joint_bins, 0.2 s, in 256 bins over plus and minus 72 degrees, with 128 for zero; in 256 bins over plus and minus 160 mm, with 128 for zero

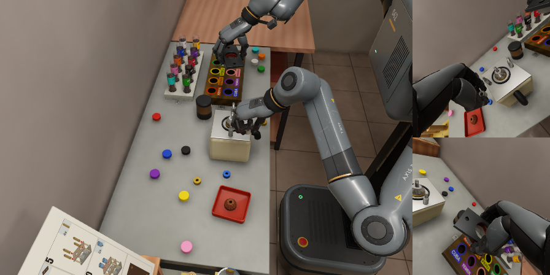R joints 53 82 -65 131 50 -53 56, 540 -171 1017, 1 0 -100, 94 33 1, 52, tips 17 9 124, 26 78 125, 6 77 125, -14 43 57. L joints 20 49 -44 139 18 -91 64, 458 115 982, -1 0 -100, -100 5 1, 11, tips 17 -32 124, 25 -60 124, 6 -59 124, -14 -43 56. Torso joints 703. Base. Camera 472 717 1642, 12 -64 -76, -99 -16 -2

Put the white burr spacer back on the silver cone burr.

128 128 128 128 128 128 128 99 128 128 128 128 128 128 128 128 128 128 128 128 140 121 127 121 134 127 123 0 128 128 128 128 128 128 128 128 128 128 128 128 128 128 128 128
